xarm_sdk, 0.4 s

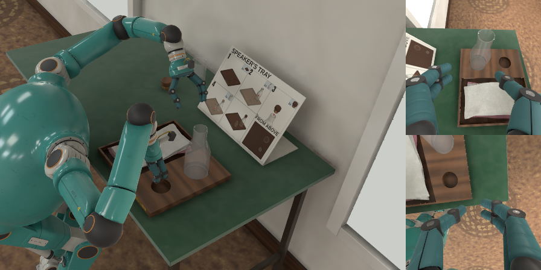R 309 -351 218, 20 4 -98, 16 -99 -1, 26, tips 0 -22 146, 12 21 147, -12 21 147. L 524 -79 245, 11 -65 -75, -98 -19 1, 79, tips 0 49 145, 12 -47 146, -12 -48 146. Base. Camera -20 -1290 1208, 34 69 -64, 92 -38 9
right.set_servo_cartesian([308.7, -350.5, 217.9, -179.4, -11.9, 9.3])
right.set_gripper_position(175)
right.move_thumb(0.0, -21.9, 145.8)
right.move_index(11.5, 21.2, 146.8)
right.move_middle(-11.5, 21.1, 146.6)
left.set_servo_cartesian([524.5, -78.7, 245.3, 178.9, -41.4, -78.5])
left.set_gripper_position(533)
left.move_thumb(0.0, 48.6, 145.2)
left.move_index(11.5, -47.5, 146.4)
left.move_middle(-11.5, -47.7, 146.4)
base.move(0.0, 0.0, 0.0)

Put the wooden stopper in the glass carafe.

right.set_servo_cartesian([308.4, -350.6, 217.8, -179.4, -11.8, 9.3])
right.set_gripper_position(176)
right.move_thumb(0.0, -22.3, 145.8)
right.move_index(11.5, 21.8, 146.6)
right.move_middle(-11.5, 21.6, 146.4)
left.set_servo_cartesian([531.0, 15.3, 218.6, 177.4, -38.9, -64.2])
left.set_gripper_position(538)
left.move_thumb(0.0, 48.9, 145.2)
left.move_index(11.5, -47.9, 146.3)
left.move_middle(-11.5, -48.3, 146.4)
base.move(-0.1, -0.1, 0.0)
